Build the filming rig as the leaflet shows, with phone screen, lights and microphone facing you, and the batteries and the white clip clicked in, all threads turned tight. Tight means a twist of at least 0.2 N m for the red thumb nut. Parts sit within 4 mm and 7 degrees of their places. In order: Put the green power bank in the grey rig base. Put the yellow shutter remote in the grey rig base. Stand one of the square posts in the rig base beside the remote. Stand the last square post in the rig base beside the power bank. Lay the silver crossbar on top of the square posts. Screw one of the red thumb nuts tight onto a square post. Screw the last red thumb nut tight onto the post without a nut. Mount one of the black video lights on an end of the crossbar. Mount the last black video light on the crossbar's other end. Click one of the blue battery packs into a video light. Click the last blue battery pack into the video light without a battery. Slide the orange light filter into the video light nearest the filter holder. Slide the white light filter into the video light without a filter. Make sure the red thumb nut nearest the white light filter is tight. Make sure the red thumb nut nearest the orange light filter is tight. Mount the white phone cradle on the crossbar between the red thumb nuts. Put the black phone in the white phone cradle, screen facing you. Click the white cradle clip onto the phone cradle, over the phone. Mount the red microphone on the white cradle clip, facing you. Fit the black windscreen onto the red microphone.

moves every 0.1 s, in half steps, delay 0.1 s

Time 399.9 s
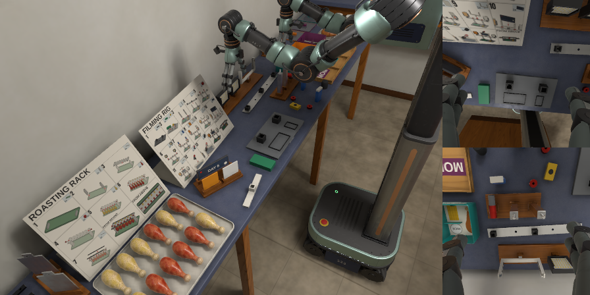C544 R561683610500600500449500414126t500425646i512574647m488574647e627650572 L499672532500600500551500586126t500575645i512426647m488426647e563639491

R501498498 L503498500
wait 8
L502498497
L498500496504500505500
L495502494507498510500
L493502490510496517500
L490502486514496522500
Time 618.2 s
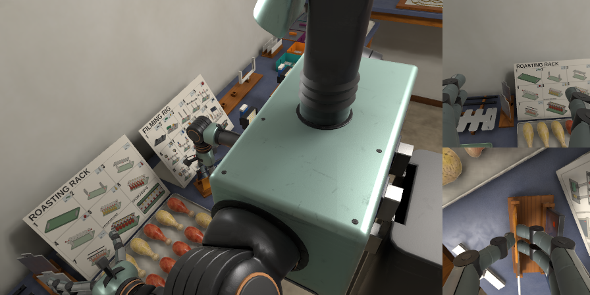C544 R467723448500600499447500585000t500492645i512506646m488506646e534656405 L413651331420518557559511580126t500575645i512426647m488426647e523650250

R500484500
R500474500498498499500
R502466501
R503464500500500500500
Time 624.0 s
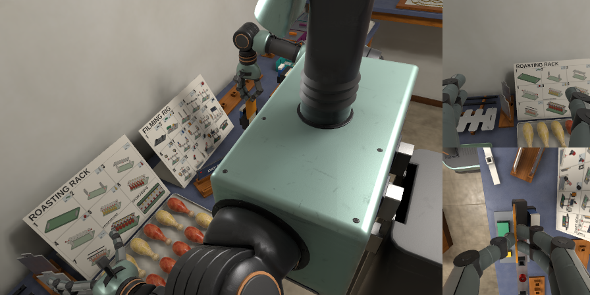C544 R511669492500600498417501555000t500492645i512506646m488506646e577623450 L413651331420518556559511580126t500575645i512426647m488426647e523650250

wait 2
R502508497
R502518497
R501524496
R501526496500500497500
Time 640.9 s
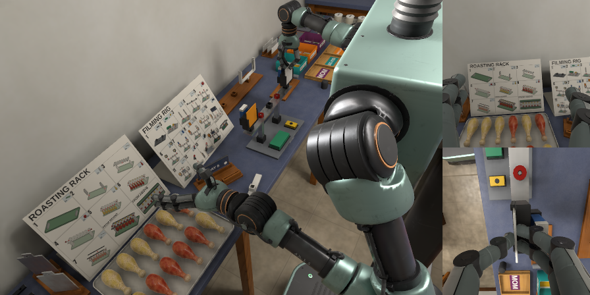C544 R557680561502600498417503555000t500492645i512506646m488506646e606628499 L459651380420518556559511580126t500575645i512426647m488426647e569650299

R502496497t500499500i500501500m500501500
Rt500497500i500503500m500503500
Rt500497500i500504500m500504500
Rt500495500i500506500m500506500
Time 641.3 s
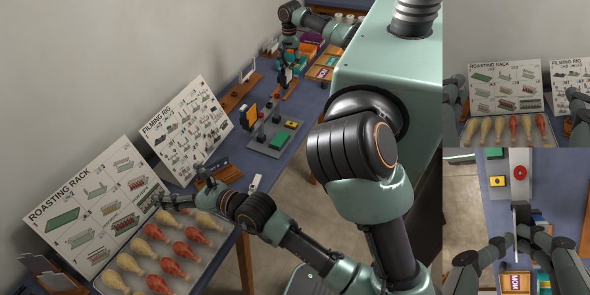C544 R558680561502600498417503555003t500489645i512509646m488509646e606628499 L459651380420518556559511580126t500575645i512426647m488426647e569650299

R500488497t500497500
R500470497502498501500t500498500
R490468483500490503500
R474484460498480503500m500501500
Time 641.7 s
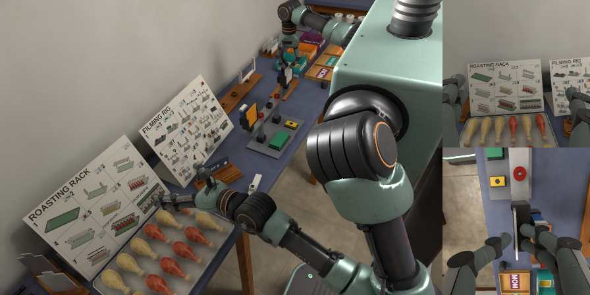C544 R557677560501600499416502554011t500485645i512514647m488514647e607627500 L459651380420518556559511580126t500575645i512426647m488426647e569650299

R461510441498474503500t500492500i500508500m500509500
R454540433500474503500t500487500i500512500m500513500
R458562438502480501500t500489500i500511500
R466568451503486500500m500506500
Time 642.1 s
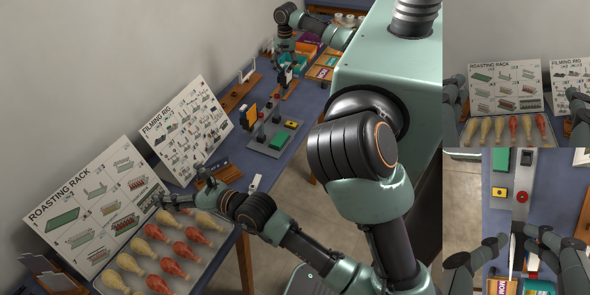C544 R549682548500600498407500538029t500476645i512522647m488523647e605634494 L459651380419518556559511580126t500575645i512426647m488426647e569650299

R477562467503492500500
R489552480501496498500
R497534490500496500500
R501514496
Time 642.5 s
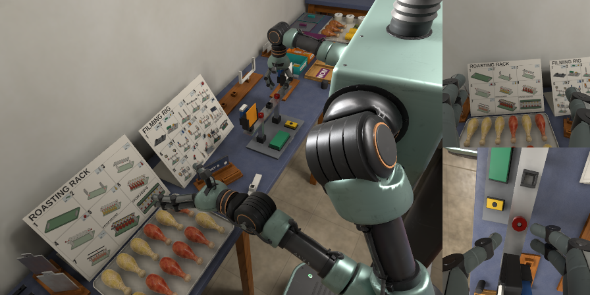C544 R544695542501600499405501532037t500472645i512526647m488526647e602640489 L459651380420518556559511580126t500575645i512426647m488426647e569650299

hold
hold
hold
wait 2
R501496498
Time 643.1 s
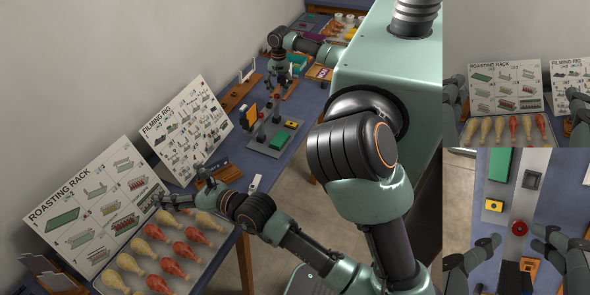C544 R544696542500600499405501532037t500472645i512526647m488526647e602640489 L459651380420518556559511580126t500575645i512426647m488426647e569650299

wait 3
R498510499
R497522500502500501500
R497530498
R498532499502502501500t500504500i500496500m500496500
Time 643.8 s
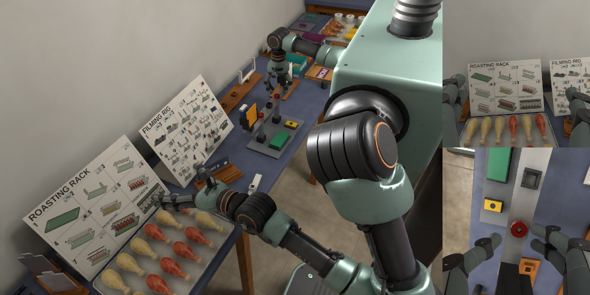C544 R544699543500600500405500532037t500472645i512526647m488526647e601641488 L459651380420518556559511580126t500575645i512426647m488426647e569650299

R501526498t500512500i500488500m500488500
R501518498i500488500m500488500
Rt500505500i500496500m500496500
Rt500510496i500492497m500492497
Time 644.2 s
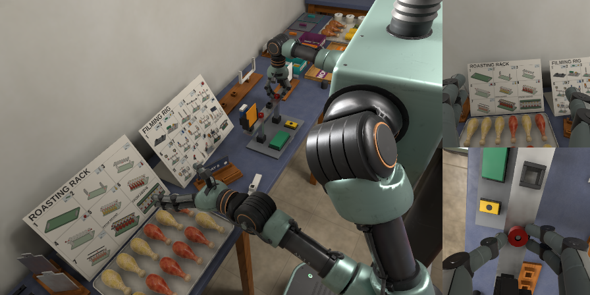C544 R543704543500600500405500533019t500481646i512518647m488517647e600642487 L459651380420518556559511580126t500575645i512426647m488426647e569650299

Rt500524487i500481491m500482491
Rt500535477i500471485m500472485
Rt500534478
Rt500534479i500471486m500472487
